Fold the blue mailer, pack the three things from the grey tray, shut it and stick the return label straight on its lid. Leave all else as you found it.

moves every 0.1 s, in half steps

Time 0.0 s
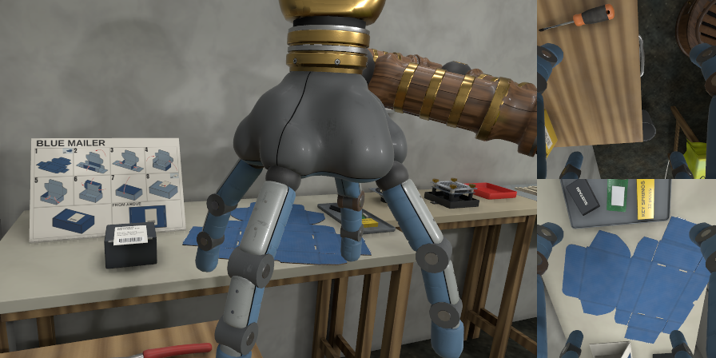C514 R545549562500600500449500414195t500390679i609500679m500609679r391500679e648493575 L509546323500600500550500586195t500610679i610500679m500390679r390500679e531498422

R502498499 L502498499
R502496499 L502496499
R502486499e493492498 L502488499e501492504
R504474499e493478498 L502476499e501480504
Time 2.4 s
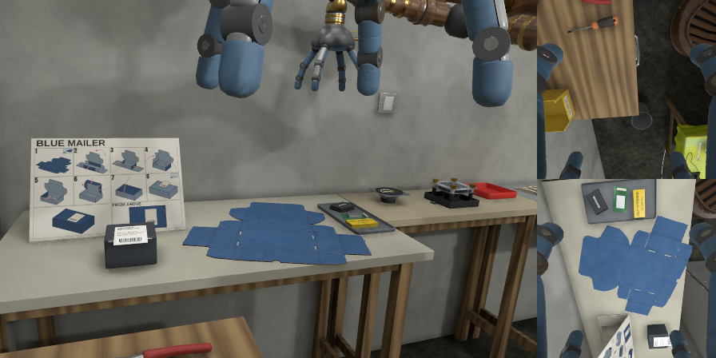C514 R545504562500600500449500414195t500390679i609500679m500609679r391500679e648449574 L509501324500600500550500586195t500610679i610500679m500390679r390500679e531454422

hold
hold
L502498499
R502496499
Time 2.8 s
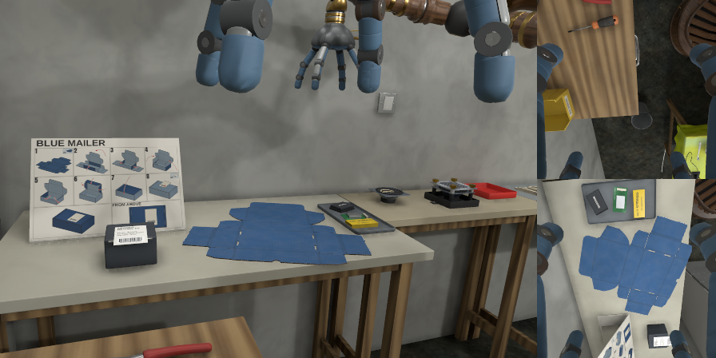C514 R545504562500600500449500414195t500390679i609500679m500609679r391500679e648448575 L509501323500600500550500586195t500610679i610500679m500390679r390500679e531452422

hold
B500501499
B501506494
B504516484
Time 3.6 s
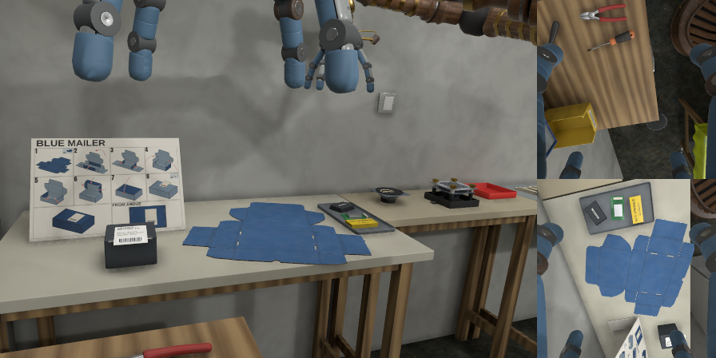C514 R552504565500600500438500421195t500390679i609500679m500609679r391500679e655448565 L485501333500600500562500579195t500610679i610500679m500390679r390500679e521452426

B515557443
B516559441
B516560439
B516558440
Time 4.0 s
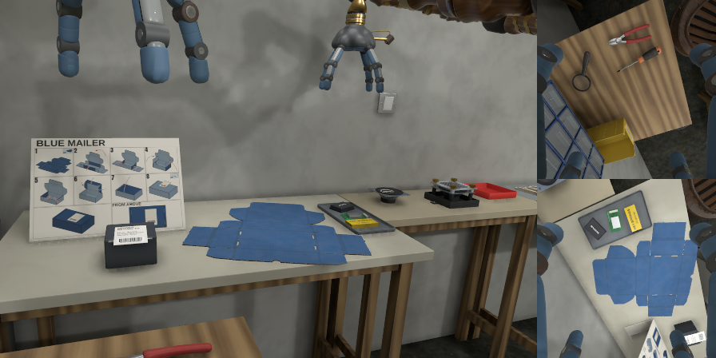C514 R562504566500600500425500434195t500390679i609500679m500609679r391500679e663448548 L454501351500600500575500566195t500610679i610500679m500390679r390500679e507452436

B515555443
B513551449
B511545455
B509536463
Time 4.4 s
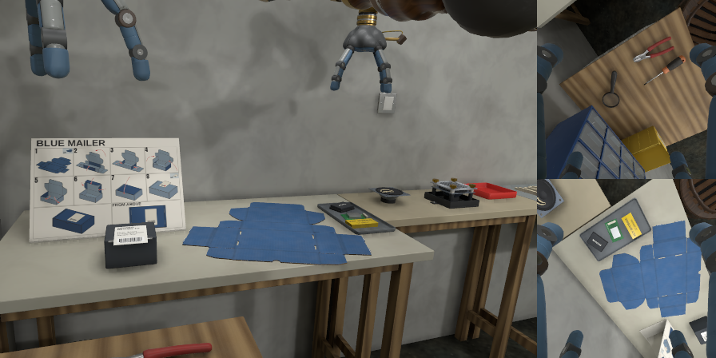C514 R570504566500600500416500446195t500390679i609500679m500609679r391500679e668448532 L431502369500600500584500554195t500610679i610500679m500390679r390500679e496452446

R506498500 B507526473
B504516483
hold
hold
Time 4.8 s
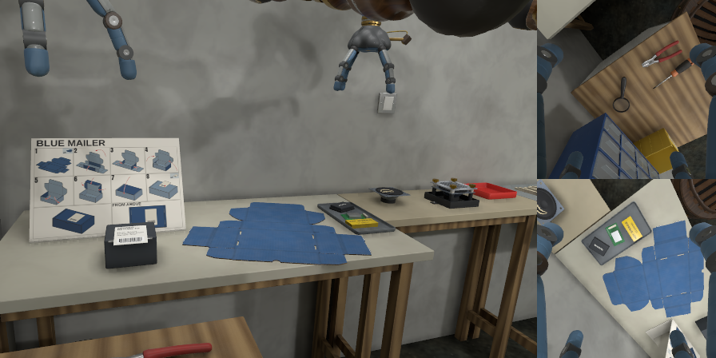C514 R573504567500600500414500450195t500390679i609500679m500609679r391500679e670448527 L425501376500600500586500551195t500610679i610500679m500390679r390500679e493452451

hold
hold
hold
hold
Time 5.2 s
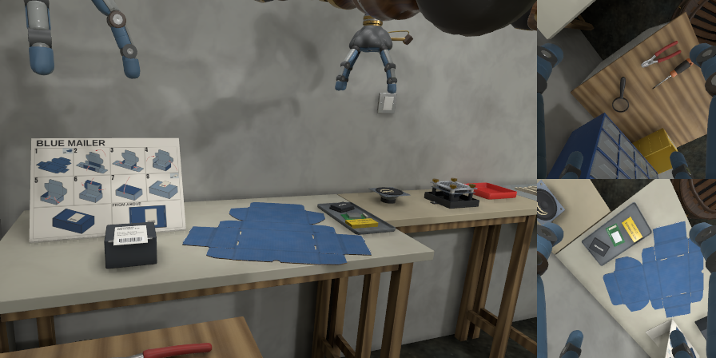C514 R574504567500600500414500449195t500390679i609500679m500609679r391500679e670448527 L426501376500600500586500551195t500610679i610500679m500390679r390500679e493452451

hold
hold
hold
hold
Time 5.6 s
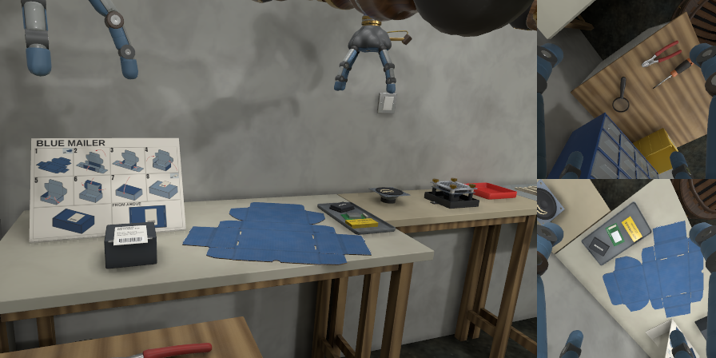C514 R574504567500600500414500449195t500390679i609500679m500609679r391500679e670448527 L426501376500600500586500551195t500610679i610500679m500390679r390500679e493452451

hold
L499498498
L495496498499500503500
L490494495495498504500e502520506
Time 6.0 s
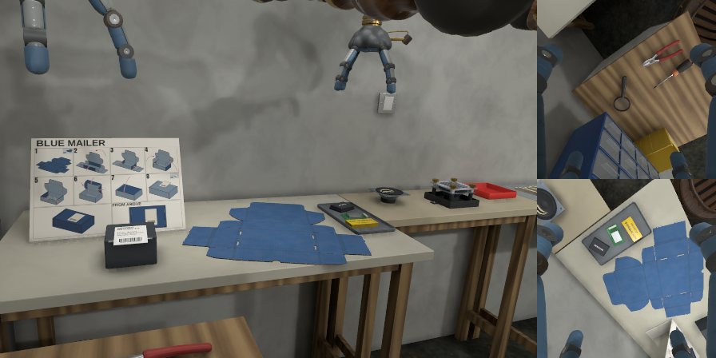C514 R574504567500600500414500449195t500390679i609500679m500609679r391500679e670448527 L425501375499600499586502551195t500610679i610500679m500390679r390500679e493452451

L488490496493498505500e497528503
L483488495494498507500e497528503
L480486497493498509500e497534503
L478484498493498509500e498540505
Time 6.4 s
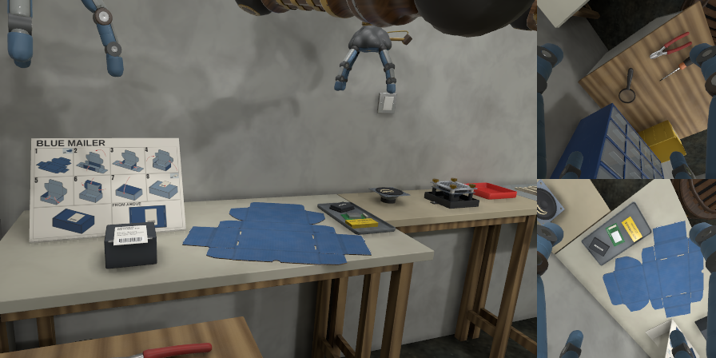C514 R574504567500600500414500449195t500390679i609500679m500609679r391500679e670448527 L420498375494600493585509552195t500610679i610500679m500390679r390500679e492458451

R501498497 L474482499491498510500e497538503
L470480500490498512500e497544503
L470478505488498513500e500552504
L469478507486498514500e499558503
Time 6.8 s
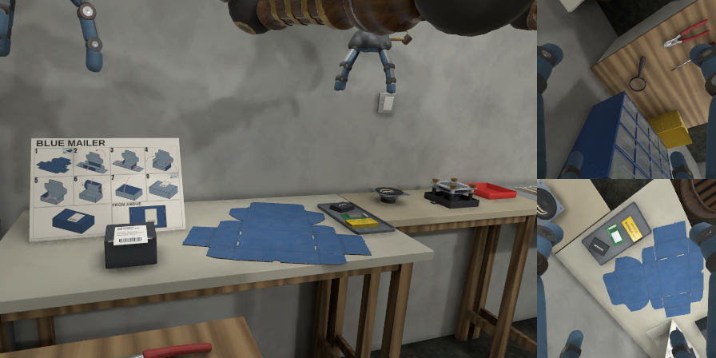C514 R574504567500600500414500449195t500390679i609500679m500609679r391500679e670448527 L413494376485598484583521552195t500610679i610500679m500390679r390500679e491467452

L466478512486500514500e499558503
L466476517487502516500e500562500
L465478521485502516500e499568496
L465480528484504514500e503568497
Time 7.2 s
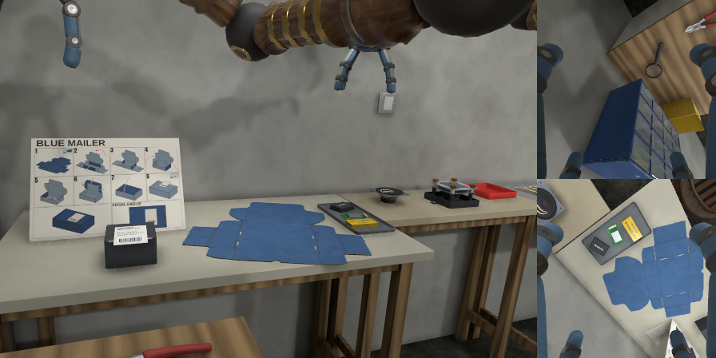C514 R574504567500600500414500449195t500390679i609500679m500609679r391500679e670448527 L405488380475593473580536548195t500610679i610500679m500390679r390500679e490480451

L466486536484504514500e502570493
L467490542484506514500e503574490
L469494548484508514500e504576488
L473498553483510513500e505574485
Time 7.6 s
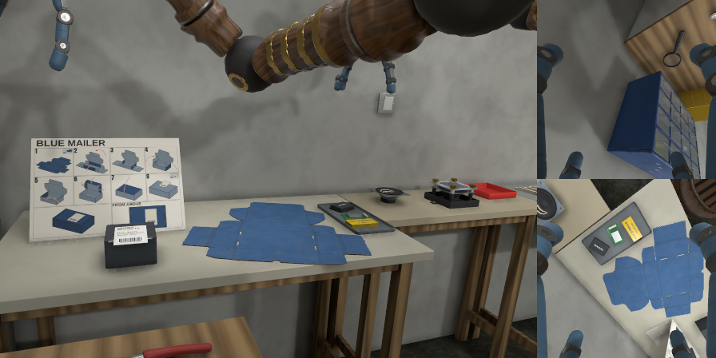C514 R574504567500600500414500449195t500390679i609500679m500609679r391500679e670448527 L397486390464586463578550539195t500610679i610500679m500390679r390500679e490495449

L475506558483510513500e506576483
L477514564485512510500e510576481
L483524568485512510500e511574479
L486532571484514508500e514574475
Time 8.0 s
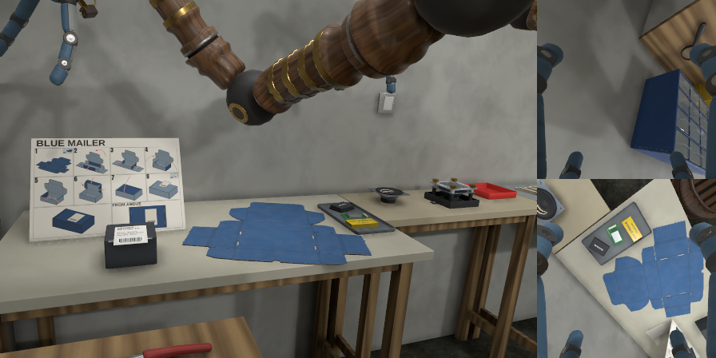C514 R574504567500600500414500449195t500390679i609500679m500609679r391500679e670448527 L392490405454577455576560525195t500610679i610500679m500390679r390500679e492511445

L490542572485514506500e514572474
L495550572486514503500e514568474
L498558571486516503500e515566471
L502564570488516502500e519564470
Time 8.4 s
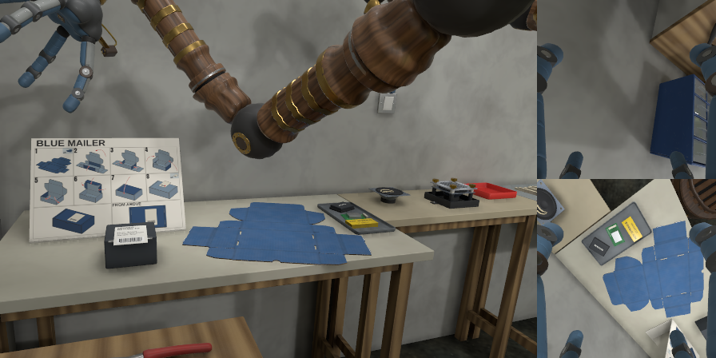C514 R574504567500600500414500449195t500390679i609500679m500609679r391500679e670448527 L390502422447570452577564509195t500610679i610500679m500390679r390500679e495527438

L509570565487514500500e519560470
L512576562487514499500e519556470
L516578556489514498500e519552470
L519580553490514495500e519546470
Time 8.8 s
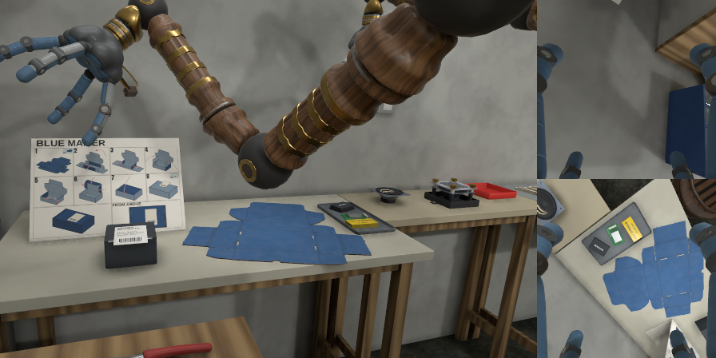C514 R574504567500600500414500449195t500390679i609500679m500609679r391500679e670448527 L393519436443566450577563495195t500610679i610500679m500390679r390500679e500540431

L521580546490512495500e517542470
L523580538492512495500e517540472
L525578533492512495500e518536474
L526572529492510495500e515530477
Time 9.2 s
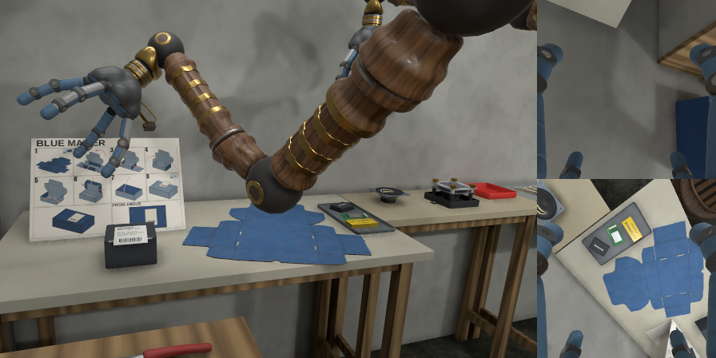C514 R574504567500600500414500449195t500390679i609500679m500609679r391500679e670448527 L398536445441564450579559483195t500610679i610500679m500390679r390500679e504550424

L526566524493508494500e514526480
L524560519495506493500e513522483
L523554515496506495500e512518485
L521546511496506495500e510514486
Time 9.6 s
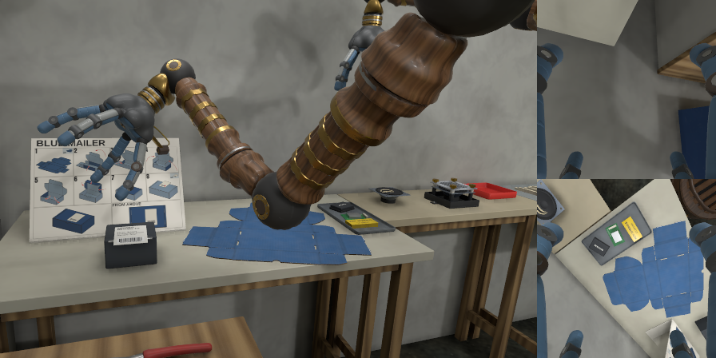C514 R574504567500600500414500449195t500390679i609500679m500609679r391500679e670448527 L404550449441563450580556477195t500610679i610500679m500390679r390500679e507556419

L518538508496504495500e507510489
L512526504497502497500
L507518502499502498500
L504508500
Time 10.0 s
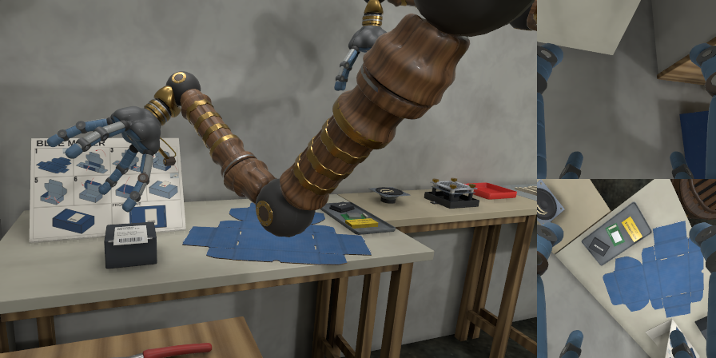C514 R574504567500600500414500449195t500390679i609500679m500609679r391500679e670448527 L406555451441563450580554474195t500610679i610500679m500390679r390500679e509558417

hold
hold
hold
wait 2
L500496496
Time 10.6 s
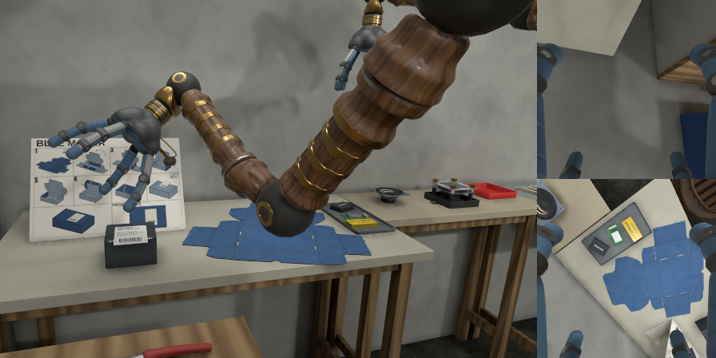C514 R574504567500600500414500449195t500390679i609500679m500609679r391500679e670448527 L406555451441564450580554474195t500610679i610500679m500390679r390500679e509559417

hold
L500498496
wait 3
L500498500
L500496506500502500500
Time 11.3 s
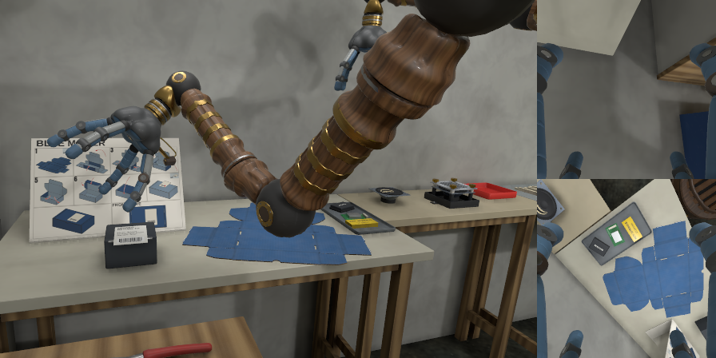C514 R574504567500600500414500449195t500390679i609500679m500609679r391500679e670448527 L406555451441564450580554474195t500610679i610500679m500390679r390500679e509559417

L501494515503506501500
L503492525506508500500e493494505
L505490537508510499500e488490507
L507486547509512501500e489486510
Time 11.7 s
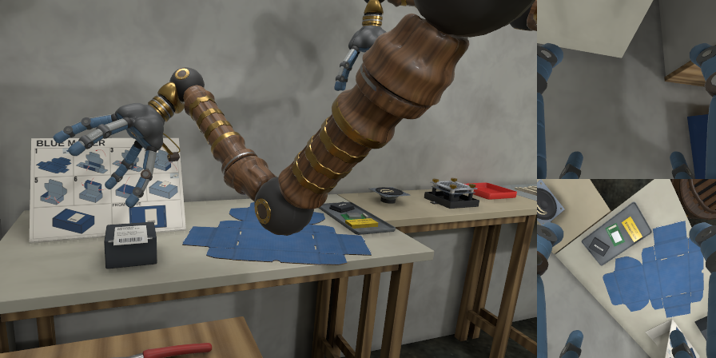C514 R574504567500600500414500449195t500390679i609500679m500609679r391500679e670448527 L406553457439565456579555471195t500610679i610500679m500390679r390500679e508558418

L508484557511514500500e492486514
L512480566513516500500e490484514
L517476575515520499500e488482515
L522472582517522500500e488480515
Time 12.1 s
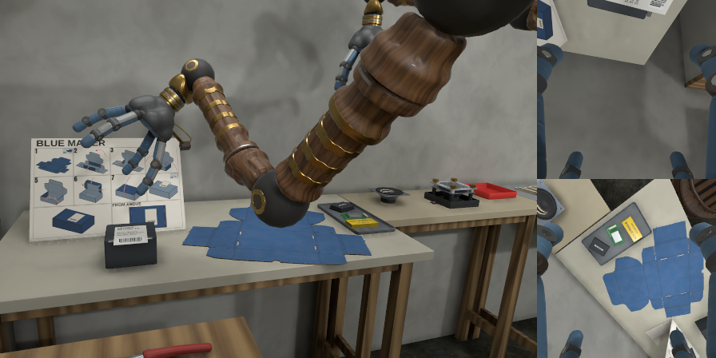C514 R574504567500600500414500449195t500390679i609500679m500609679r391500679e670448527 L409550473434568469575557467195t500610679i610500679m500390679r390500679e507555420

L527470590519524499500e487478517
L534466598518526498500e486476520
L543464604518530498500e484476521
L553464608518532496500e484474519
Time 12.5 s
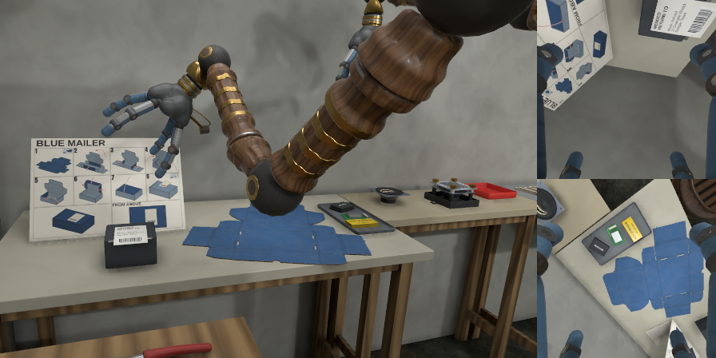C514 R574504567500600500414500449195t500390679i609500679m500609679r391500679e670448527 L416543495431572491569561461195t500610679i610500679m500390679r390500679e504551424

L561464607518532496500e484472519
L567466605515532494500e481470518
L573472601514534493500e478470517
L578480595509534490500e475468513
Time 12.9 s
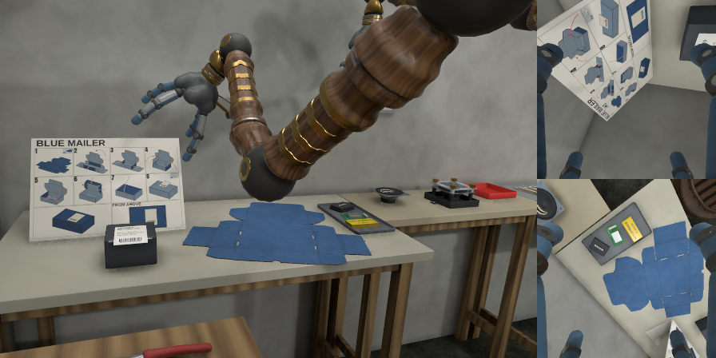C514 R574504567500600500414500449195t500390679i609500679m500609679r391500679e670448527 L431536520434574515561563452195t500610679i610500679m500390679r390500679e500545427

L579488588505534490500e471464513
L579492580500536489500e468460512
L578496572495540491500e464454513
L576498561489542493500e464450513
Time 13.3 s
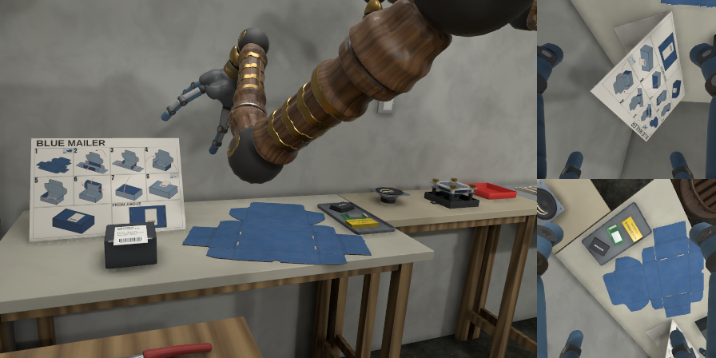C514 R574504567500600500414500449195t500390679i609500679m500609679r391500679e670448527 L449535539445578529550559436195t500610679i610500679m500390679r390500679e493536430

L573504554485542493500e465446515
L569510543483542494500e465444515
L562516530480540492500e466444511
L553520517480536492500e467442510
